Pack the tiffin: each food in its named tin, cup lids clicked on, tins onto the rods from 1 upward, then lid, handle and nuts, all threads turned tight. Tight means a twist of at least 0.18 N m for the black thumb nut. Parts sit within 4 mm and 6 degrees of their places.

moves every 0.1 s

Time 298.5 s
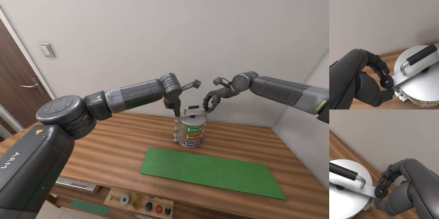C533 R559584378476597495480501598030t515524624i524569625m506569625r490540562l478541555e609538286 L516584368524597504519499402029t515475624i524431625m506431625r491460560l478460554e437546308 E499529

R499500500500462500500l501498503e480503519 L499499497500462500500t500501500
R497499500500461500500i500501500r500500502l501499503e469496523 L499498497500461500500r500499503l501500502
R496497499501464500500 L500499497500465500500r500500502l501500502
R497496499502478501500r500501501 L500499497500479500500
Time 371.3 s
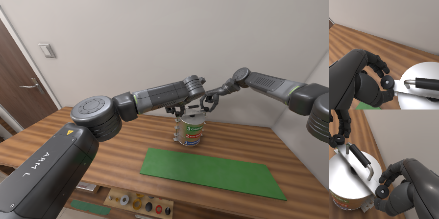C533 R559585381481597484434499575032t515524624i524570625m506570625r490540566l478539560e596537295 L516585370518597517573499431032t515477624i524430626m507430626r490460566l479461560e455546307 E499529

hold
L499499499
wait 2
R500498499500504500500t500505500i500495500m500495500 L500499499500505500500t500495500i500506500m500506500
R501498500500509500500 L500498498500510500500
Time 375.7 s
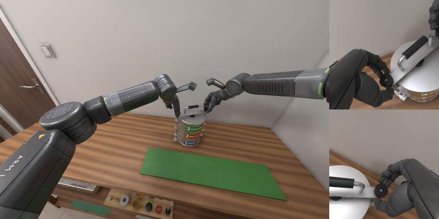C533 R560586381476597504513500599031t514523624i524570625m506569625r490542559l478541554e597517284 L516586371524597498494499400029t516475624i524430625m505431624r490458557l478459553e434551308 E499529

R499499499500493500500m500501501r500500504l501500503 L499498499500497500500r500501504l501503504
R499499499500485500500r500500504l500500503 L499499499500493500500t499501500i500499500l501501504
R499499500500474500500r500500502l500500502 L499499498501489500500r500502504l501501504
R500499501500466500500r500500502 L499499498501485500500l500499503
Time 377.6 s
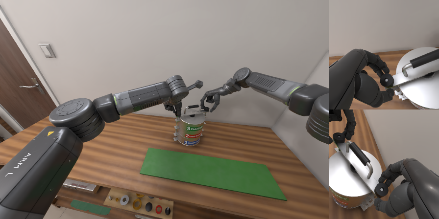C533 R560585381482597484434500575032t515523624i524570625m506570626r490540566l478539560e596538295 L516585370523597507531499405031t515476624i524429625m506430625r490460566l479461559e441548308 E499529

R497498499501510500500 L500498501
R498497498500514500500t500504500i500495500m500494500e507487491 L500498500t500496500i500505500m500505500
R499498498500517500500t500506500i500499500 Li500501499m500501499
R499498498500518500500t501508498i500497499m500496498l500500499 Lt502489497i499504499m500504498r500500499l500500499
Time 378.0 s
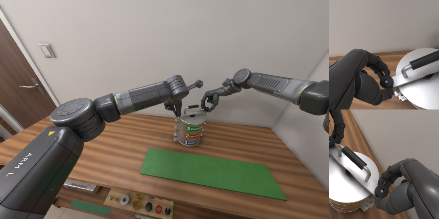C533 R559585381479597488450500587024t514526625i524565626m506565626r490540566l478539560e599532291 L516585371523597507531499405025t514474625i524434625m506434626r490460566l479461559e442548308 E499529

R500498498500518500500t503516496i499493498m500492496r500500497l501500497e507490490 Lt502481494i499507498m500508496r500500497l501500497
R499498498500518500500t504522493i498489497m500488495 Lt503477493i499510497m499510496
R499498499501519500500t505521493m499487495r500500497l501501497e502487492 Lt503479493r500500497l501499497
R499498499500519499500t506522493i498489497m499486494r500500497l501501497 Lt503478493i498510497m499511496r500500497
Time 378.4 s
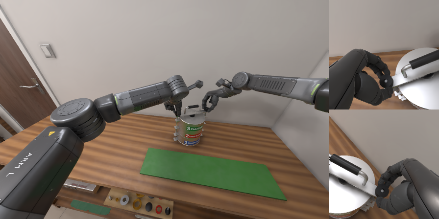C533 R559586381476597494475499597021t512528624i524563625m507565626r490540563l479539557e602527287 L516585371523597507531499405022t514472624i524435625m506435625r490460563l479461556e442549309 E499529

R500498499500519500500e494483495 Lr500500497l500500498
R500498499500519500500i498491497r500500497l500500498e493484495 Lr500500497l500500498
R500498498500518500500t510520494m499488495l500500498
R500498499500513500500t511518495i498493497r500501497l500500498e492489499 Lr500499497l500499498
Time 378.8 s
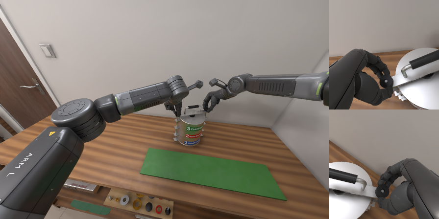C533 R559586381475597501501499600020t509529624i524563625m506565626r490540559l479540554e599519285 L517586371523597507531499405021t514472624i523435625m505436625r490460559l479460553e442549309 E499529

R500498499500509500500t512516496i499494498m499489496l500501498
R500498499500508500500e495495500
R499499499500498500500t512516496r500501499l500501499e501503501 L499499499r499499499l500499499
Rl500501499e503506502
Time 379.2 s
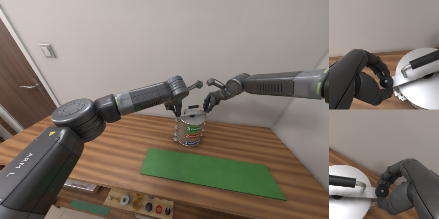C533 R559586381476597502507499600020t511528624i525563625m506565626r490541557l479541552e598518285 L517586371523597507531499405021t514472624i523435625m505436625r490459557l478459552e442549309 E499529

hold
Rt510516496i498493498m500490496r499501499 Lr500498499
hold
R499498499500503500500t510515496i498494498r499501499
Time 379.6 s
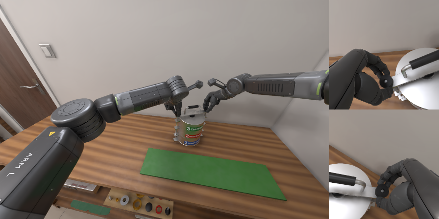C533 R559586381475597502506500600021t513528624i524563625m506564626r490542556l478542551e598519285 L516586371523597507531499405021t514472624i523435625m505436625r490457556l478458551e442549309 E499529

R499498498500508500500t510514496m500491496r500501499e496496500
R498498498500512500500e496496500
R499499498500513499500e497498501
R499499499500511499500t510516496i498493498m499489496e497499502
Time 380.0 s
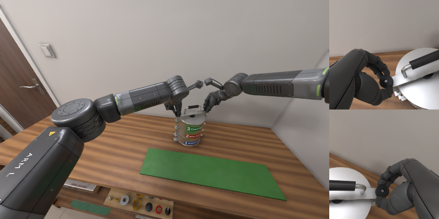C533 R559586381476597506521499598021t513528624i524563625m507565626r490543556l478542551e597517284 L517586371523597507531499405021t514472624i523435625m505436625r490457556l478458551e442549309 E499529

R499498499500507500500t510517495m499488495
hold
Rt511517495
hold
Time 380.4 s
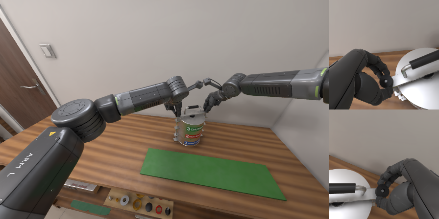C533 R559586381476597506524500597021t513528624i524563625m506565626r490543556l478542551e597517285 L517586371523597507531499405021t514472624i523435625m505436625r490457556l478458551e442549309 E499529

hold
Lt502478493
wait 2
Rt507511498i498495499m499493498 Lt501486496i500506498m500506498
Rt501502500i500499500m500499500 Lt501498500i500501500m500501500
Rt500499500i500501500m500501500 Lt500501500i500499500m500499500
Rt501499500i500502500m500501500 Lt500501500i499498500m500499500
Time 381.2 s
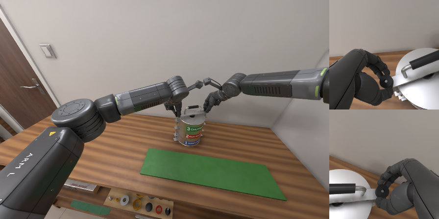C533 R559586381476597506524500597023t512527624i525564626m506566626r490543556l478542551e597517285 L517586371523597507531499405024t514474625i523435625m505435625r490457556l478458551e442549309 E499529

Rt501498500i500502500m500502500 Lt500501500i500498500m500498500
R499498498t501498500i500503500m500502500 Lt500502500i500497500m500497500
Rt501494500i500508500m500506500r500499502l500499502 Lt501506500i500495500m500494500r500502502l500501501
Rt501495500m500505499r500499504l500499503 Lr500501504l501503503
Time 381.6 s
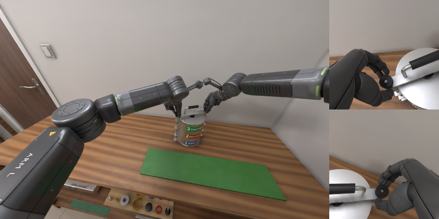C533 R559586381476597506525500597031t513523624i525568626m506570626r490542556l478541551e596517285 L517586371523597507531499405031t514477624i523431625m505431625r490458556l478459551e442549309 E499529

Rt501497500i499504500r500497505l501497504 Lt501503500i500497500m501497500r500503505l501502505
Rr500499506l501499505 Lr500501506l500501503
R499495499t501500500r500500504 L499494498m501499500l500500502
R499485499r500501503l500500503e505504499 L499485498i501499500r500499503l500500502
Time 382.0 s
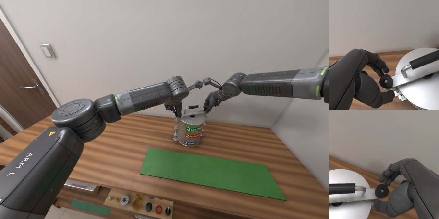C533 R559585381476597506525500597037t514520624i524573626m506573625r490541563l479539557e596517284 L517585371523597507531499405037t515480624i523428625m506428625r490460563l478461556e442549309 E499529

R501478496r500500502e512506495 L497478496500501500500r500500502
R508479488500499500500l500500502e519507490 L491480489r500500502l501500502
R516483478500497500500r500499501e526506481 L482483479500502500500
R526485466500496500500r500499501e534505469 L472486466500505500500l501500502
